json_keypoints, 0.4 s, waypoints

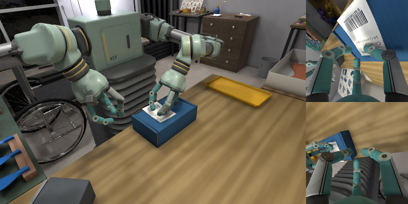R 413 -258 164, 22 34 -91, -76 -53 -38, 24, tips 0 -20 147, 17 10 147, -17 10 146. L 436 -93 99, -10 -56 -82, 15 81 -57, 30, tips 0 26 148, 19 -11 147, -19 -11 147. Base. Camera 806 -463 485, -61 56 -56, 70 71 -5
{"right": {"points": [386.6, -299.7, 273.1, 429.7, -246.8, 172.0, 396.2, -270.0, 155.2], "thumb": [0.0, -20.4, 146.7], "index": [17.3, 9.7, 146.8], "middle": [-17.4, 9.9, 146.4]}, "left": {"points": [448.3, -25.5, 198.0, 439.9, -72.5, 85.0, 432.2, -113.2, 113.8], "thumb": [0.0, 26.2, 148.4], "index": [19.1, -11.0, 147.0], "middle": [-18.6, -10.9, 146.7]}, "base": [0.0, 0.0, 0.000]}

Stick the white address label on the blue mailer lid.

{"right": {"points": [386.2, -299.0, 273.6, 429.6, -246.0, 172.6, 395.7, -269.5, 155.5], "thumb": [0.0, -21.1, 146.5], "index": [17.0, 9.7, 146.5], "middle": [-17.8, 10.2, 146.6]}, "left": {"points": [439.5, 15.2, 217.8, 430.9, -32.4, 105.2, 423.4, -72.2, 133.4], "thumb": [0.0, 23.0, 147.5], "index": [19.7, -11.3, 147.2], "middle": [-18.7, -11.4, 146.8]}, "base": [0.0, 0.0, 0.001]}
